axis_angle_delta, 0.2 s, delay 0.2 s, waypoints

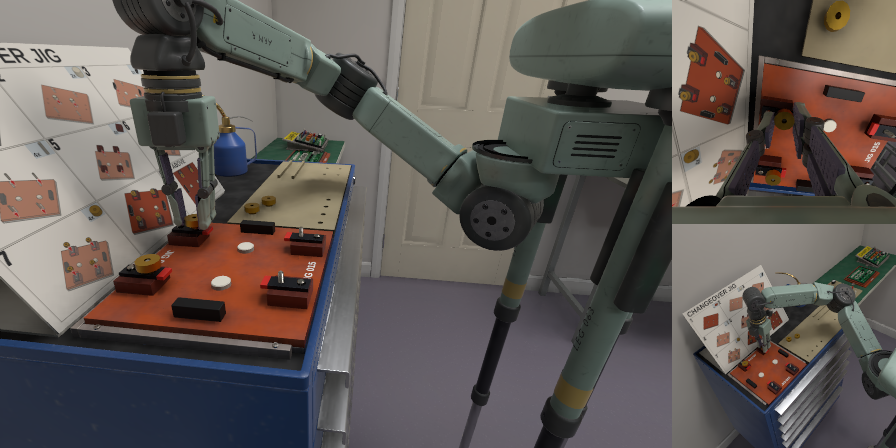R 689 162 65, 0 0 -100, -99 -17 0, 23. Base. Camera 448 582 260, 9 -90 -43, -99 -11 3

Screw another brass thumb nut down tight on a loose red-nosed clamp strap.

position: 0.0 0.0 0.2; rotation: 0.00 0.00 -1.00 7.5; gripper: 1.4
base: 0.0 0.0 0.0
